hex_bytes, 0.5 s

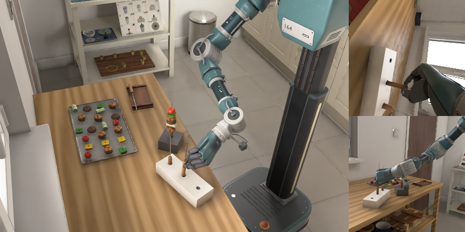R 62 949 912, -80 59 10, -15 -4 -99, 2, tips 15 35 124, 16 58 125, 7 45 63, -10 42 56, -22 42 50. Base. Camera 1820, 1 63 78, 100 -2 0

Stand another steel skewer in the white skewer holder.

8407FC82D800800800FFF800800800800800800800800800800800800800800800800800800
